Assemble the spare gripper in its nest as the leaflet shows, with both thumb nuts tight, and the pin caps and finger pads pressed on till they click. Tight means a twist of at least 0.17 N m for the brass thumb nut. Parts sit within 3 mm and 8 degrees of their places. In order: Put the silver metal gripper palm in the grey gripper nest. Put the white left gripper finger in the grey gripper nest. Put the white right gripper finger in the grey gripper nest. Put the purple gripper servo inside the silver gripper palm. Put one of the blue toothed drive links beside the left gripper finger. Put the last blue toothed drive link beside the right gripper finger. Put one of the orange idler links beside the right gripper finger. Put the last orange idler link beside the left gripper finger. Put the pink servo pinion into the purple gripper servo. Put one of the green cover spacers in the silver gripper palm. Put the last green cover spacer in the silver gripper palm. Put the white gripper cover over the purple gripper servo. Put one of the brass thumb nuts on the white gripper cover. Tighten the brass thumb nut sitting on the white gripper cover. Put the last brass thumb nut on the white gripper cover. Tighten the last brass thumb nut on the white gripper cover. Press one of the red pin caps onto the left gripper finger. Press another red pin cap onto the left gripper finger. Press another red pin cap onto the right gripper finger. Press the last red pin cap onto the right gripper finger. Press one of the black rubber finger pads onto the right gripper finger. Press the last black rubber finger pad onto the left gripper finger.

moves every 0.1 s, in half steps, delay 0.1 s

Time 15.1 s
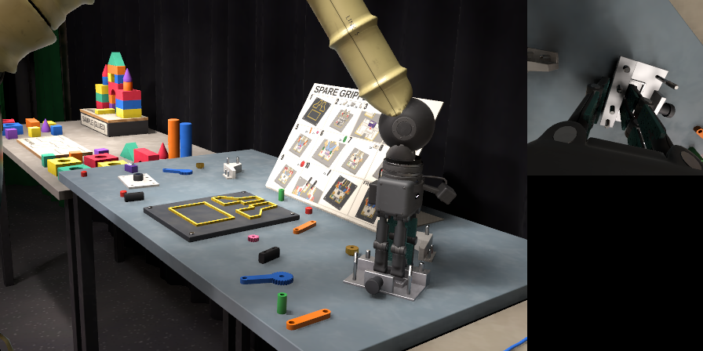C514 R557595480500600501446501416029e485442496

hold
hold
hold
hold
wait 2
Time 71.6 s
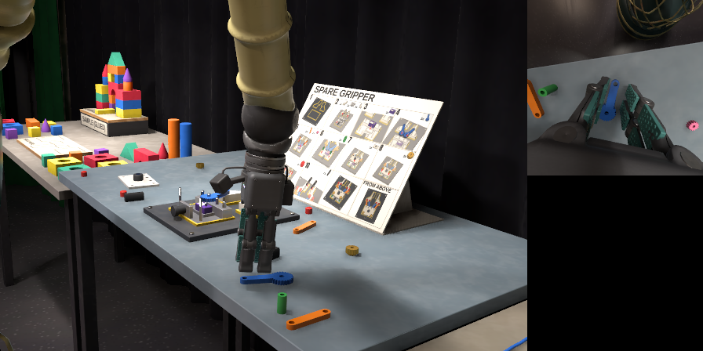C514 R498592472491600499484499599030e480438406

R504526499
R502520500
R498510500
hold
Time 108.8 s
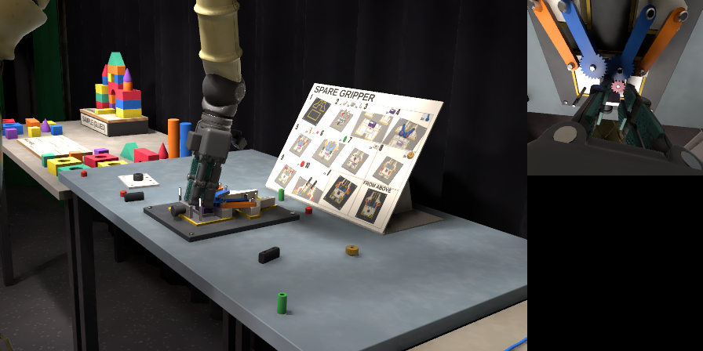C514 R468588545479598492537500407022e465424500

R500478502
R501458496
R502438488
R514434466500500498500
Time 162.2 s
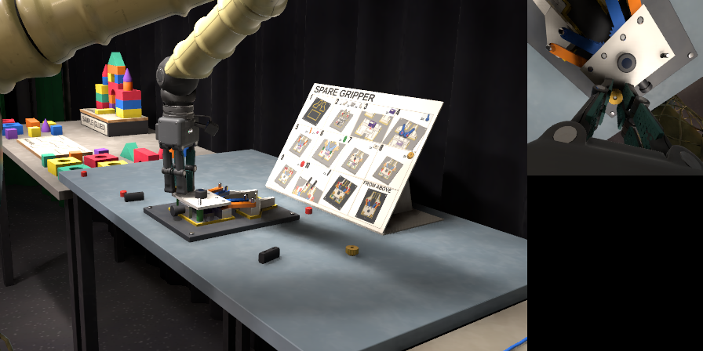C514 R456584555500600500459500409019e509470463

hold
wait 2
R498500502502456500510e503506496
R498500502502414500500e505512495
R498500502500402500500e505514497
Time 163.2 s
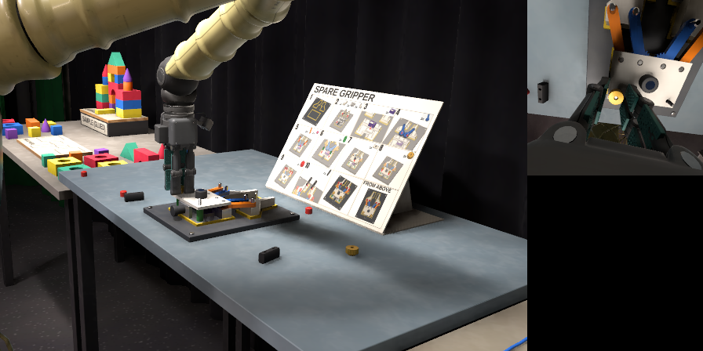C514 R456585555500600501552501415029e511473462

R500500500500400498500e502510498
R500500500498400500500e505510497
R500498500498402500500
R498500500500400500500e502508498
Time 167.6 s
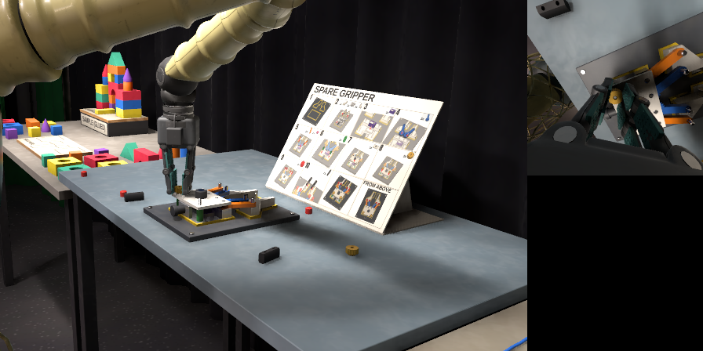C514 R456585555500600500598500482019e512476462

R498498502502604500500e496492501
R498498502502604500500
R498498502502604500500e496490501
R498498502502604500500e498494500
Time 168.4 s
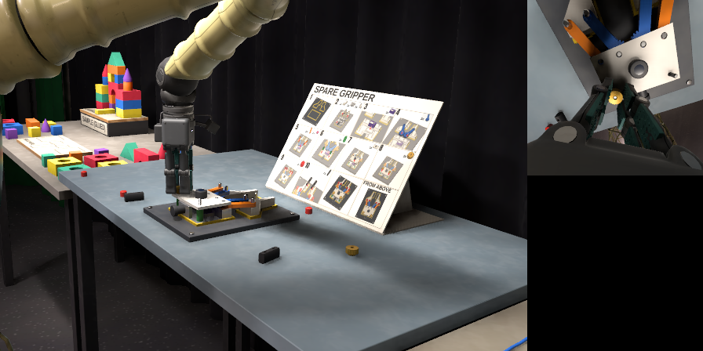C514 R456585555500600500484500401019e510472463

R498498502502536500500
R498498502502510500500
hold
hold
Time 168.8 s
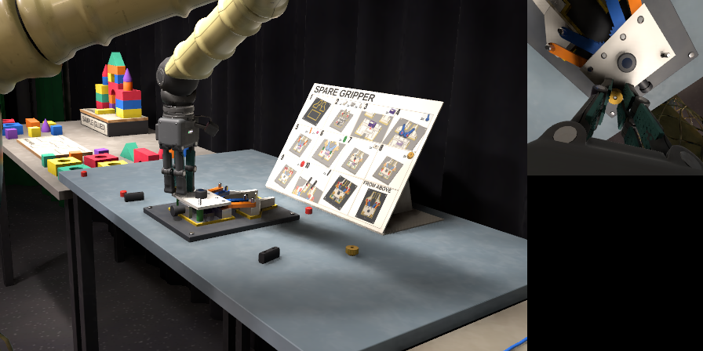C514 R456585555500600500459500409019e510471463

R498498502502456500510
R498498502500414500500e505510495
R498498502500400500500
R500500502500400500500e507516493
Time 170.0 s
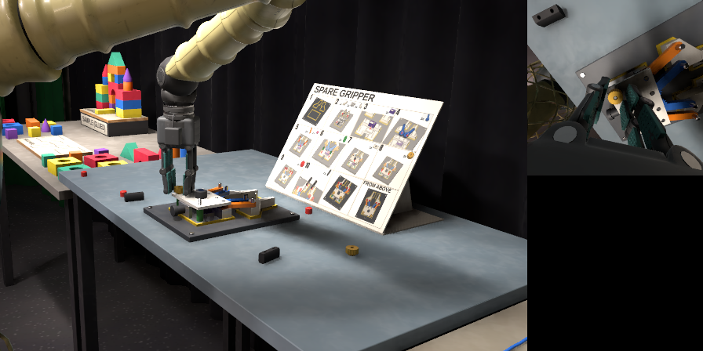C514 R456585555500600500600500492029e512476462

R500500502500398498500
R498500500500398500500e502508498
R498500500500398500500e503512494
R500500500500400500500e503510494
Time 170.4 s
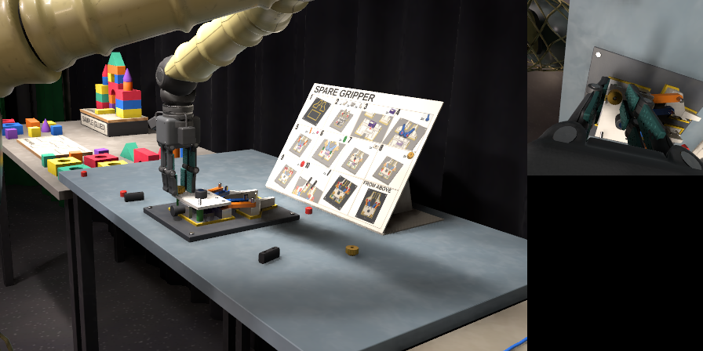C514 R456585555500600500577500564029e512478461

R500498500500402500500e503508496
R500498500500400500500e503508496
R500500500500400500500e502508498
R500502500500402500500e502508498
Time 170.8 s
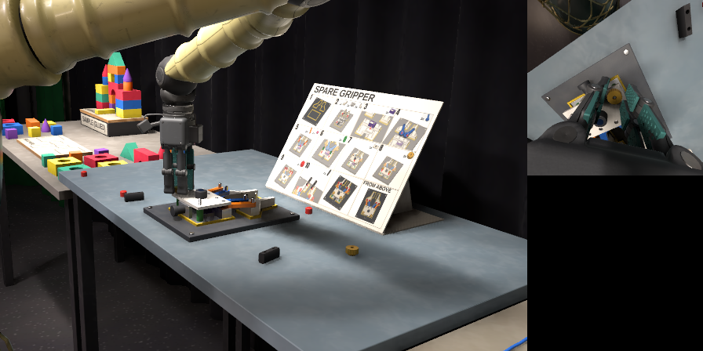C514 R456585555500600500512500599029e513480460

R500500500500400500500e503510496
R500498500500400500500
R500498500500400500500e500506500
R498500502500400500500
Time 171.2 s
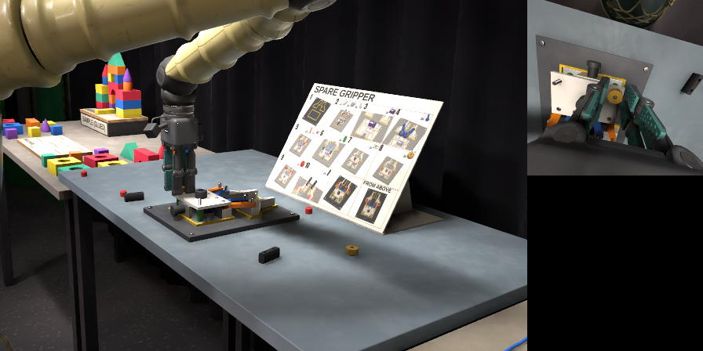C514 R456584555500600500441500580029e513482460

R498500502500402500500e502506498
R500500500500400500500e503510496
R500500498500400500500e503510494
R500500500500402500500e503508496
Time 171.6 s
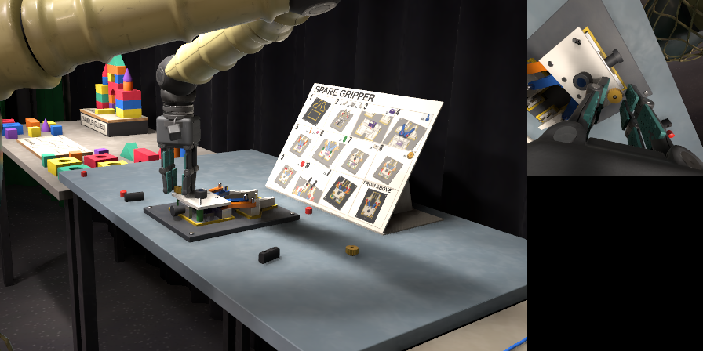C514 R456585555500600500402500518029e514483459

R498500502500426500471
hold
R500500500500518500500
R500500502500564500500e500498500
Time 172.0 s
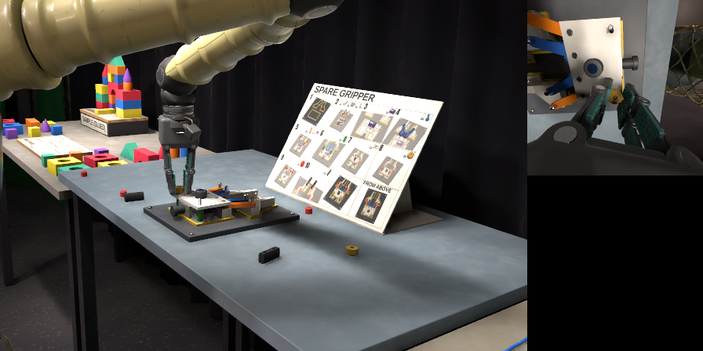C514 R456585555500600500403500478020e514484459

R500500502500592500500e500500500
R500500502500600500500
R500500502500602500500e500494500
R500500502500602500500
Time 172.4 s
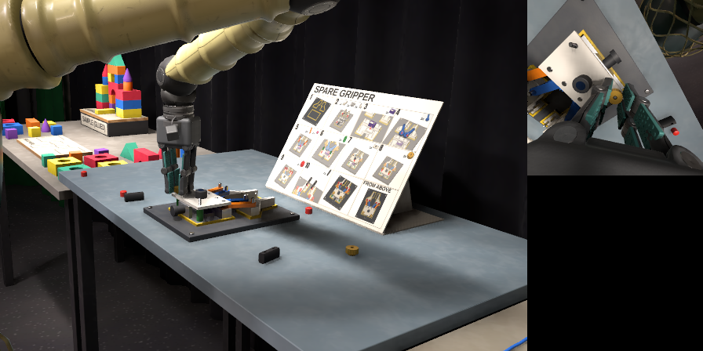C514 R456585555500600500409500542019e514483460

R500500502500600500500e500494500
R500500502500600500500e500496500
R500500502500600500500e500496500
R500500502500602498500
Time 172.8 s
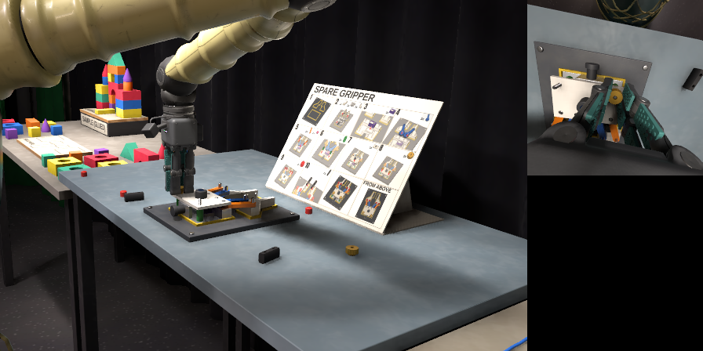C514 R456585555500600500463500593019e514482460

R500500502500604498500e497492506
R500500502500606500500
R500500502500604500500e500494500
R500500502500606500500
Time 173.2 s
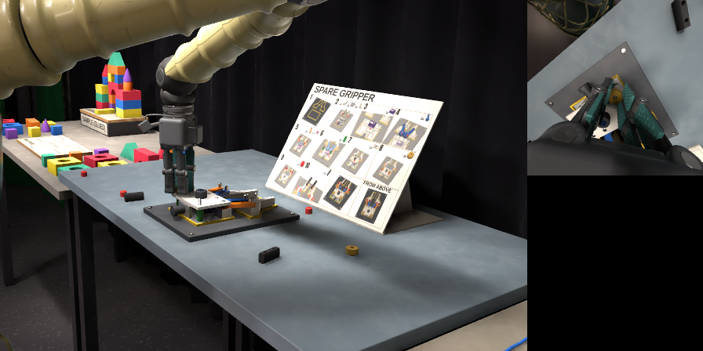C514 R456585555500600500539500592019e513480461

R498500502500604500500e500494500
R498500502500604500500
R498500502500604500500e497492504
R498500502500606500500e500498500
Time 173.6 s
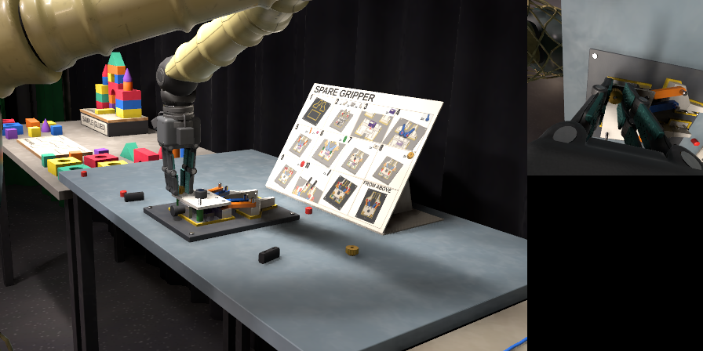C514 R456585555500600500593500538019e512478461

R498500502502606500500
R498500502502604500500e495488503
R498500502500604500500e498492502
R498500502500602500500
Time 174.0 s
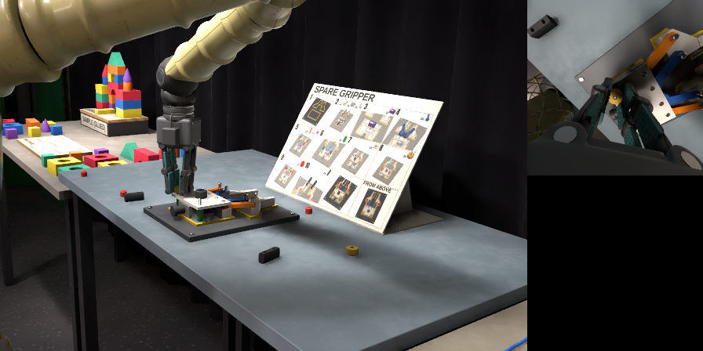C514 R456585555500600500592500460019e512476462

R498500502500604500500e497490504
R498500502500604500500
R498500502502602500500e498492502
R498500502502600500500
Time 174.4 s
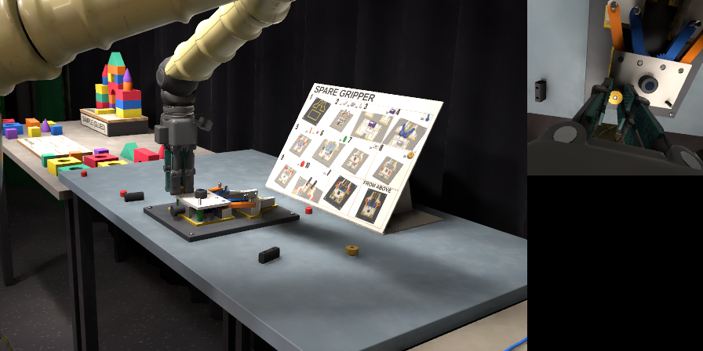C514 R456585555500600500537500407019e511474463

R498500502502598500500e495492503
R498500502502598502500
R498500502502574502500e498496500
R498500502500534500500
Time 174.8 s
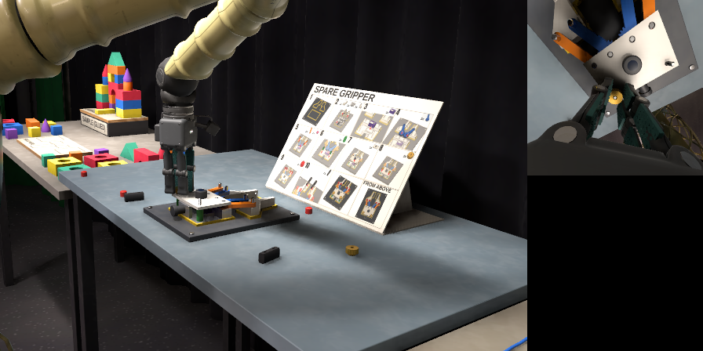C514 R456585555500600501466501406019e510471463

hold
hold
R500500500500500500500
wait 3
R498500502500458500510
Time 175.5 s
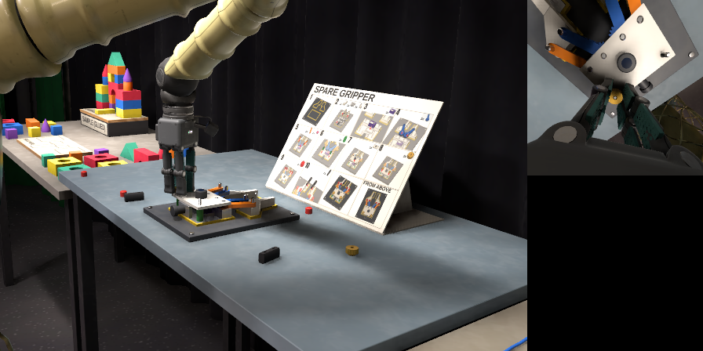C514 R456585555500600501458501409019e510471463

R498500502500418500500e505510497
R498500502500404500500e507516495
R500500502500400500500e505512497
R500500500500400500500e505514495
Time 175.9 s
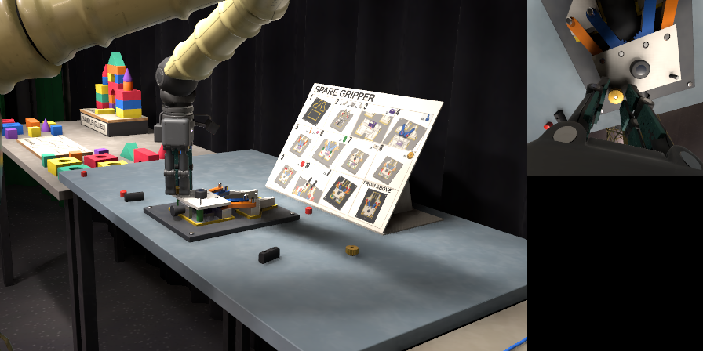C514 R456585555500600501506501400029e510472463

R500500500500400500500
R500500500500400500500e505512495
R500498500500400500500
R500500500500402500500e502508498
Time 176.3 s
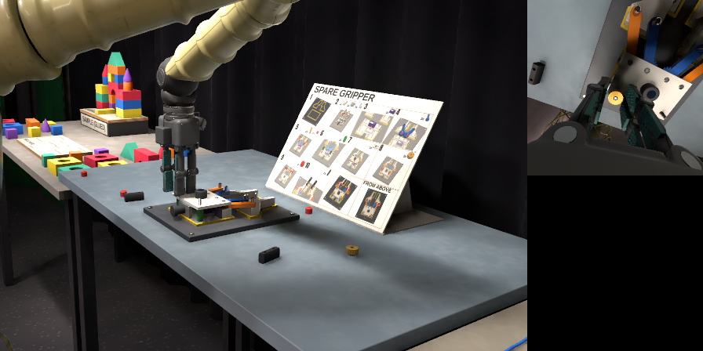C514 R456585555500600501573501432029e511475462

R498500500500402498500e504512499
R498500500500400498500e504512499
R500500500500400500500e502510498
R500500502498402500500e504510499
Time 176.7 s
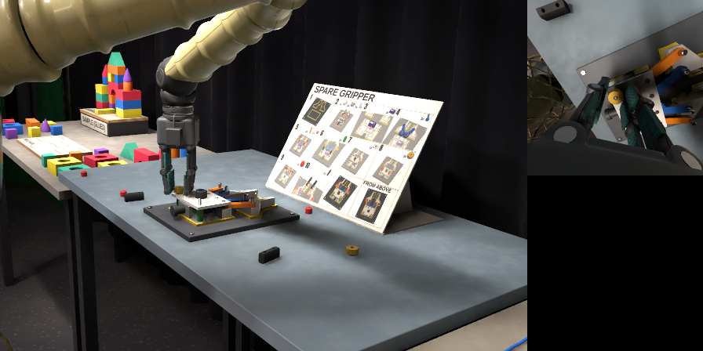C514 R456585555500600500600500500029e512477461

R500500502500400498500
R500500500500400500500e503506496
R498498500500402500500e503510496
R500500500500400500500e503510496
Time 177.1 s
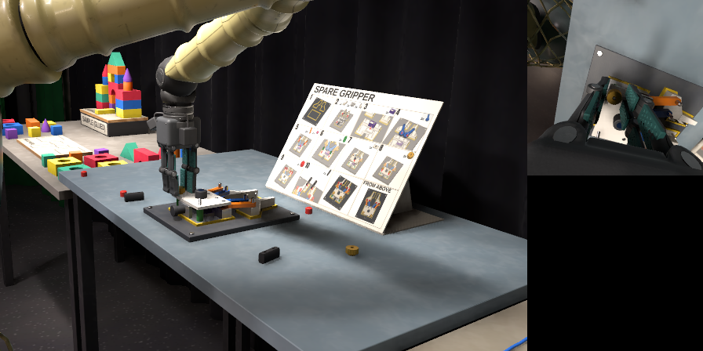C514 R456585555500600500573500568029e513479461

R500500500500400500500e502508498
R500500500500400500500e503508496
R500500500500402498500e503508496
R500500500500400500500
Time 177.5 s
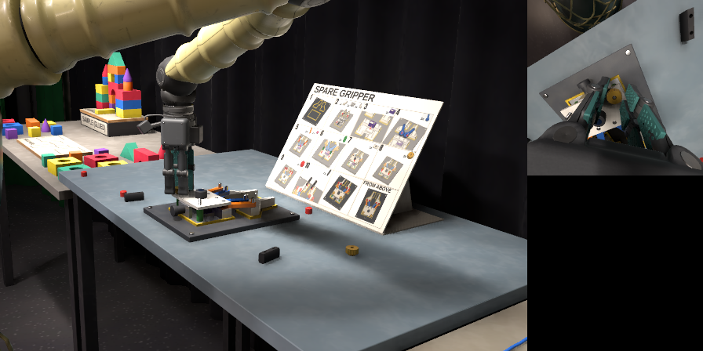C514 R456585555500600500506500600029e513480461

R498498500500400500500e503506494
R498498500500400500500
R500500500500400500500e503508496
R500500502500400500500
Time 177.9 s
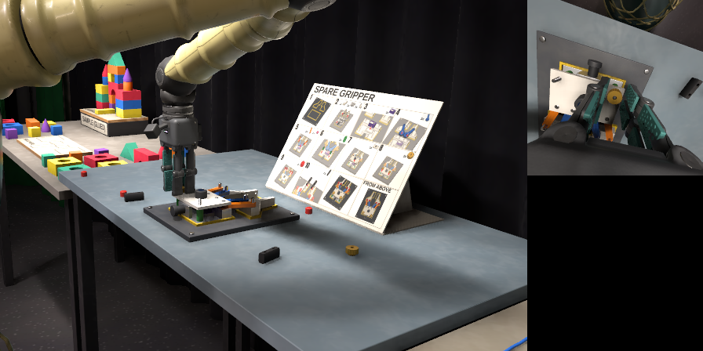C514 R456585555500600500436500577029e513481460

R500500502500402500500e502508498
R500500500500402500500e503510496
R500500500500400500500e503510496
R500500500500416500471
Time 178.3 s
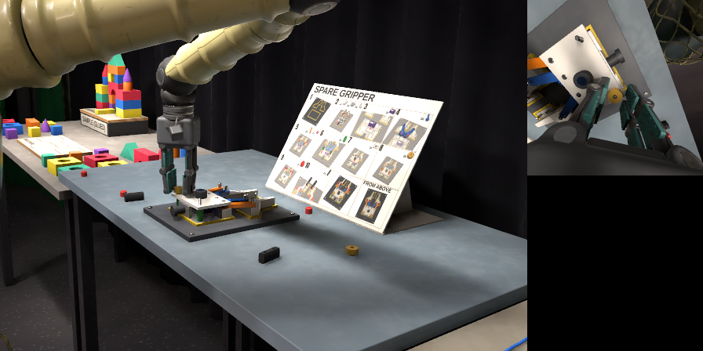C514 R456585555500600501401500513029e514483459

hold
R498500500500508500500
R498500500500558500500e500500500
R498500500500590500500e500500500
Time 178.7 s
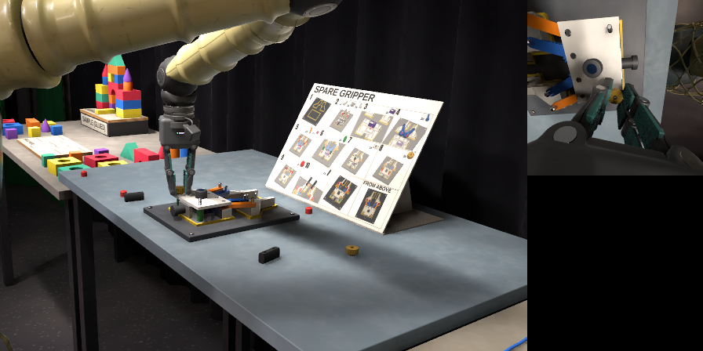C514 R456585555500600501402500481019e514483459

R498500500500602500500e500498500
R498500500500604500500
R498500500500602500500e497492504
R498500502500602500500e500496502
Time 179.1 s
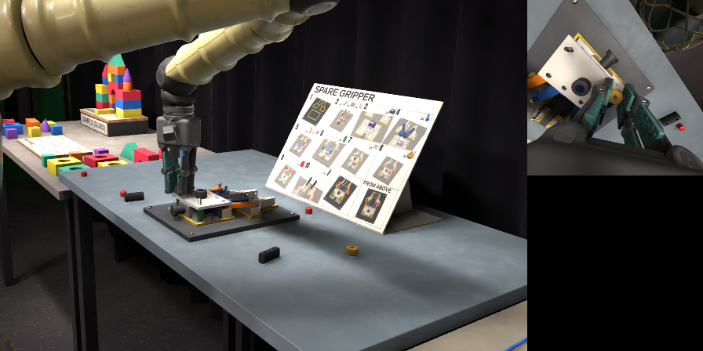C514 R456585555500600501414500551019e514482460

R498500502500602500500
R498500502500602500500e500494502
R498500502500602500500
R498500502500604500500e497492506
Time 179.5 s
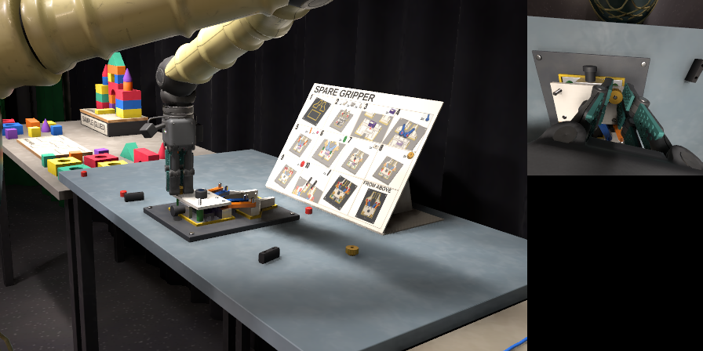C514 R456585555501600500473500596019e513481460

R498500502500604500500e500498502
R498500502500602500500
R498500502500602500500e497490506
R498500502500604500500e500494500
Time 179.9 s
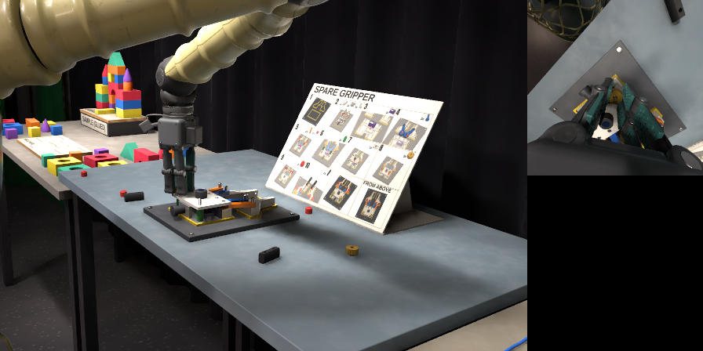C514 R456585555501600500548500587019e513479461

R498500502502602500500
R498500502502602500500e498492502
R498500502500602500500
R498500502500602500500e497494504
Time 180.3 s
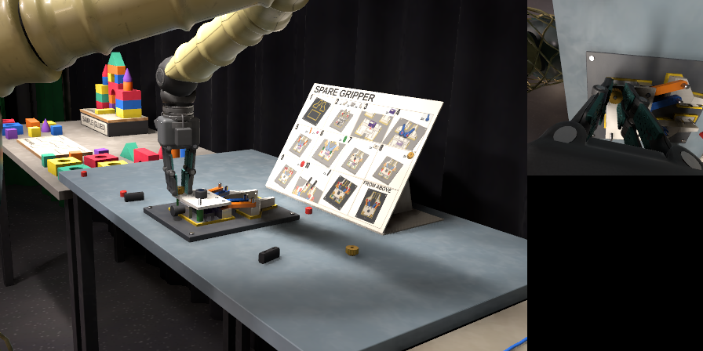C514 R456585555500600500596500528019e512477461

R498500502500602500500
R498500502502604500500e498494502
R498500502502602500500
R498500502502602500500e498494502
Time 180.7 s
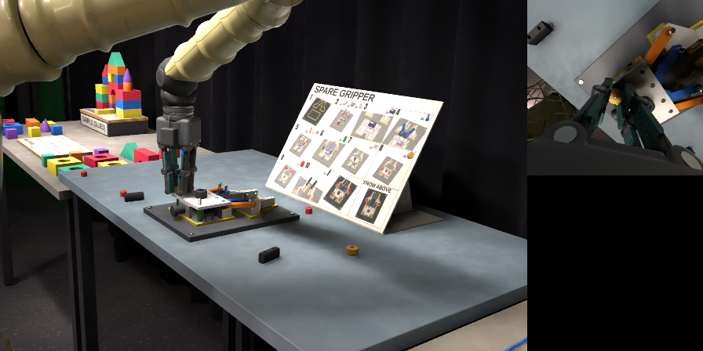C514 R456585555500600500588500453019e511475462

R498500502502604502500
R498500502502604502500e496494501
R498500502502602500500e495494503
R498500502502602500500e498496500
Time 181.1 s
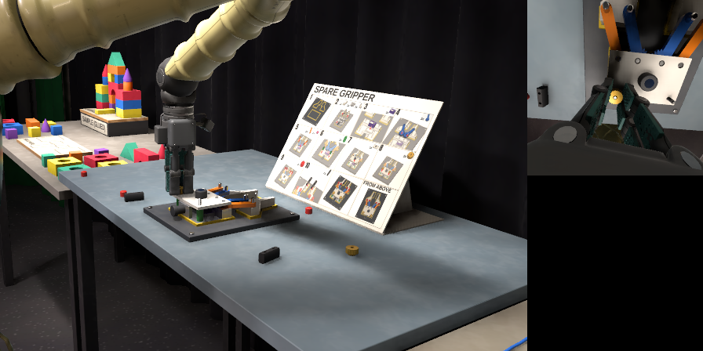C514 R456585555500600500530500405019e510473463

R498500502502604500500
R498500502502588500500e495490503
R498500502502548500500
hold
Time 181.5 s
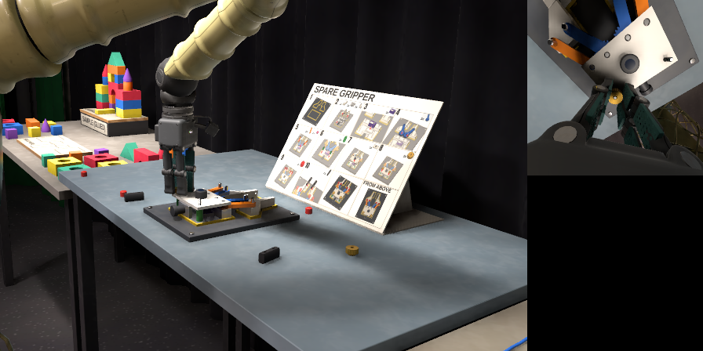C514 R456585555501600501460501409019e510471464

R498500502500504502500
hold
hold
R500500500500500500500
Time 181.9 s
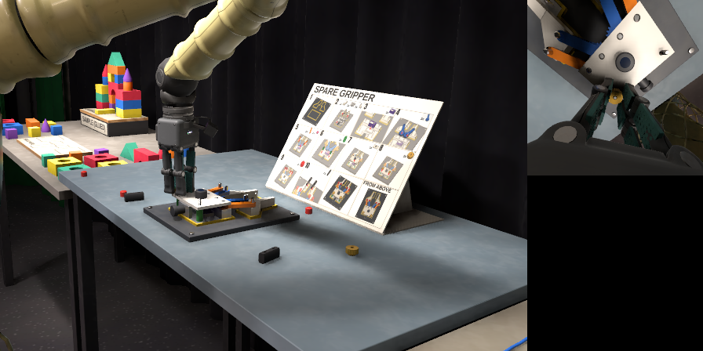C514 R456585555501600501454501411019e509471464

hold
hold
hold
R500500502500500500511
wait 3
